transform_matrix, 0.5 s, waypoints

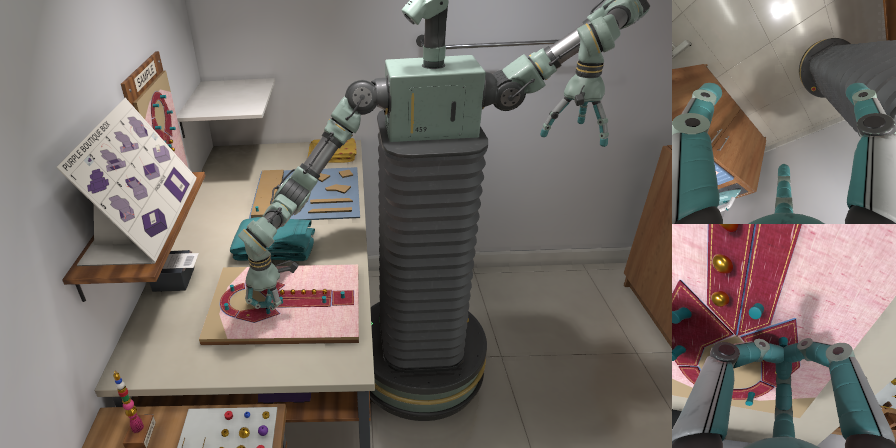R 450 -518 52, 0 0 -100, 97 -23 0, 0, tips 0 -7 132, 5 3 133, -6 3 132. L 308 331 481, 0 0 -100, 0 -100 0, 142, tips 0 82 147, 71 -41 147, -71 -41 147. Base. Camera 1600 -279 1073, -84 -2 -55, 1 100 -5
right matrix: 0.233 0.973 0.003 0.450 0.973 -0.233 0.000 -0.518 0.001 0.003 -1.000 0.052; gripper: 0.000; thumb: 0.000 -0.007 0.132; index: 0.005 0.003 0.133; middle: -0.006 0.003 0.132
left matrix: 1.000 0.000 -0.001 0.308 0.000 -1.000 -0.002 0.331 -0.001 0.002 -1.000 0.481; gripper: 0.142; thumb: 0.000 0.082 0.147; index: 0.071 -0.041 0.147; middle: -0.071 -0.041 0.147
base: 0.000 0.000 0.000

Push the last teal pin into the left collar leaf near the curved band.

right matrix: 0.232 0.973 0.004 0.452 0.973 -0.232 0.000 -0.518 0.000 0.004 -1.000 0.051; thumb: 0.000 -0.007 0.131; index: 0.002 0.002 0.130; middle: -0.004 0.001 0.131
left matrix: 1.000 0.000 -0.001 0.308 0.000 -1.000 -0.001 0.330 -0.001 0.001 -1.000 0.481
